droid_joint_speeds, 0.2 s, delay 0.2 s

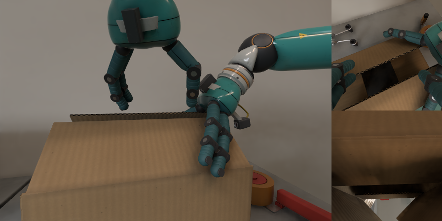R joints 52 86 -39 118 -63 53 49, 426 -194 198, 16 67 -72, -97 23 0, 126, tips 0 -102 125, 12 102 129, -12 102 129. L joints 115 28 -73 102 -104 72 -26, 433 -156 282, 43 -35 -83, -64 -77 -1, 97, tips 0 58 145, 12 -57 147, -12 -56 147. Torso joints 471. Base. Camera 188 -43 287, 88 -47 -9, -47 -88 0

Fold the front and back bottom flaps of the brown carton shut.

[-0.09, -0.02, 0.05, -0.03, 0.11, -0.06, -0.13, 0.00, 0.000, 0.000, 0.000, 0.000, 0.000, 0.000, 0.000, 0.000, 0.000, -0.18, 0.08, -0.12, 0.32, -0.70, -0.27, 0.07, 0.22, 0.000, 0.000, 0.000, 0.000, 0.000, 0.000, 0.000, 0.000, 0.000, 0.000, 0.000, 0.000, 0.00]
